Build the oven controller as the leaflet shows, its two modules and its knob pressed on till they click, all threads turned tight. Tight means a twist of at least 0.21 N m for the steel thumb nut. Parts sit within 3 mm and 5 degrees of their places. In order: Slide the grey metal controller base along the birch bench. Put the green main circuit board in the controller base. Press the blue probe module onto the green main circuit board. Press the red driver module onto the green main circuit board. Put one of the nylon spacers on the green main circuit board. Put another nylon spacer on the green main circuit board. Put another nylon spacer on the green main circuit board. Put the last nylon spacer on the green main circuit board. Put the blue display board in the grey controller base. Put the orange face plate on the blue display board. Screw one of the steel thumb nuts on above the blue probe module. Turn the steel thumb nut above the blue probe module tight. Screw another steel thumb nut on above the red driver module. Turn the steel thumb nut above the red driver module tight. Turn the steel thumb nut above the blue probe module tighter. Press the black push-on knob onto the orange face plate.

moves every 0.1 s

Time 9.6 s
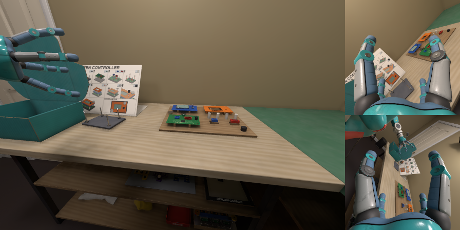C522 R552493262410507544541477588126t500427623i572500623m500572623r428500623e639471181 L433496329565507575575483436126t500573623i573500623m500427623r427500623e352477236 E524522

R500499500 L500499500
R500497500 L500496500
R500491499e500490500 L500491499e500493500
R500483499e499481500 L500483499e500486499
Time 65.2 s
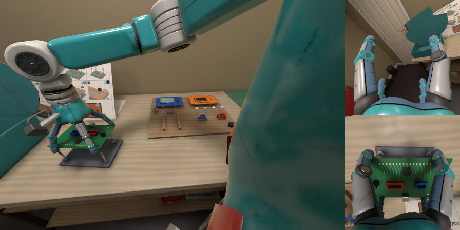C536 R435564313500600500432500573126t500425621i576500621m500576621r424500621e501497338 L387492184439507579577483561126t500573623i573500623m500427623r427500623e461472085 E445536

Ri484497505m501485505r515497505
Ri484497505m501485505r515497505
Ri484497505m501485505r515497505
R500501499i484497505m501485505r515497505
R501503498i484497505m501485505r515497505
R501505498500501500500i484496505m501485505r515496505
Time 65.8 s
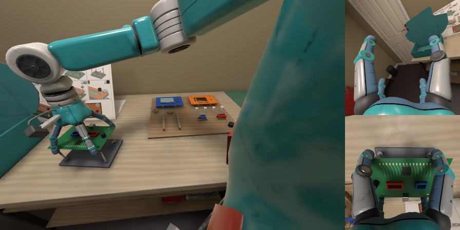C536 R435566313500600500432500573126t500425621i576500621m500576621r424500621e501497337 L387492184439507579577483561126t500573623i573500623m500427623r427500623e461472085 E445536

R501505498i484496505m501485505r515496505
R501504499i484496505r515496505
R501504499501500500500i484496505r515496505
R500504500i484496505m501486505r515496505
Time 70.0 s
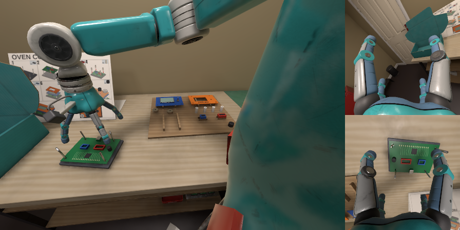C536 R443558316494600503429494570126t500427623i576500621m500576621r427500623e511493346 L387492184439507579577483561126t500573623i573500623m500427623r427500623e461472085 E445536

R547489519507490512500t500506500i489500502m500488502r512500501
R550491519509488511500i488500501m500488501r511500500
R550493519510488508500t500503500i488500500m500488500r511500500
R550495520509487503500t500506500i489500500m500489500r511500500
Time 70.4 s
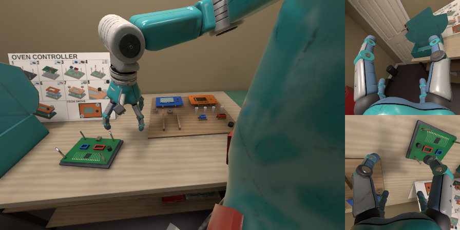C536 R466554326476596514420472553111t500435623i559500623m500559623r443500624e536488356 L387492184439507579577483561126t500573623i573500623m500427623r427500623e461472085 E445536

R550496521508486499500t500509500i489500500m500489500r511500500e549476509
R549498521507486496500t500509500i488500500m500488500r511500500e545475505
R549500521507487494500t500509500i488500500m500489500r511500500e543475502
R550501521507487493500t500509500i488500500m500488500r511500500
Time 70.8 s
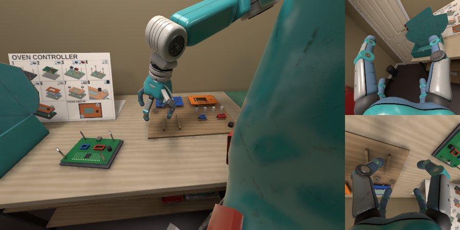C536 R488554336479596520409473532086t500446623i546500623m500546623r456500624e556478359 L387492184439507579577483561126t500573623i573500623m500427623r427500623e461472085 E445536

R550502521506486493500t500509500i488500500m500488500r512500500
R550503522504486492500t500509500i488500500m500488500r511500500
R549504522501487490500t500509500i495500500m500495500r506500500
R547507521497488489500t500510500i495500500m500495500r504500500
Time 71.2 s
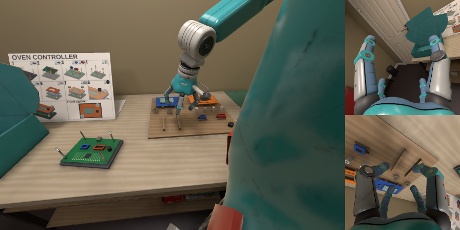C536 R509556345487597520402485511064t500458623i535500623m500535623r467500624e573466355 L387492184439507579577483561126t500573623i573500623m500427623r427500623e461472085 E445536

R546509521493488488500t500512500
R546512522490489490500t500504499i491500498m500490498r509500498
R545515521489490492500t500516495i473500490m500473490r525500490
R537520517492491495500t500505499i495500499m500495499r505500499
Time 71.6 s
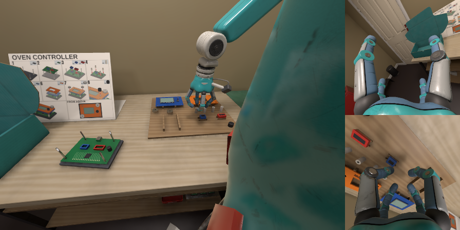C536 R529562354498600504400499497034t500472621i519500619m500519619r482500619e582458351 L387492184439507579577483561126t500573623i573500623m500427623r427500623e461472085 E445536

R528523513494493497500t500500501i507500502m500508502r492500502
R516521508497495498500
R506516503
R502508500500499500500
